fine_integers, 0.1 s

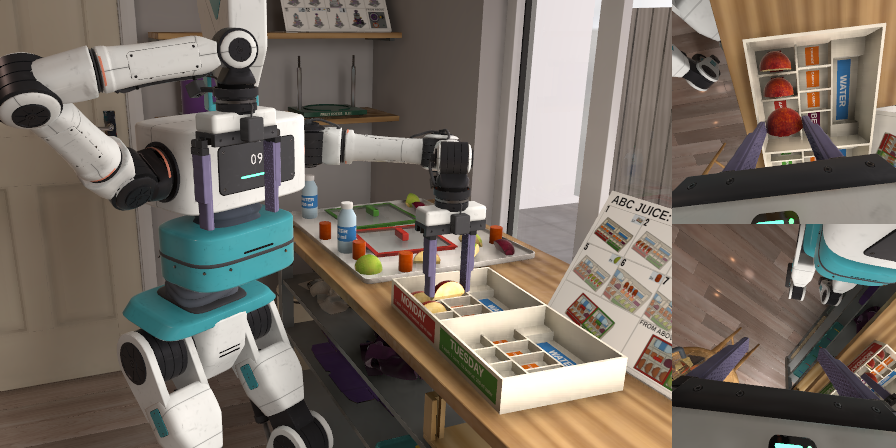R 316 -197 1098, 0 0 -100, 0 100 0, 128. L 483 183 895, 1 0 -100, 48 88 0, 67. Base. Camera 1111 -876 1394, -63 72 -29, 75 66 0
31578,-19717,109762,3,-31413,-2,12800,48261,18331,89479,7705,30389,15,6713,0,0,0

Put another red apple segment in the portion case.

31581,-19717,109760,0,-31413,0,12800,48158,18304,87669,7729,30466,-64,6409,-2,-1,-4
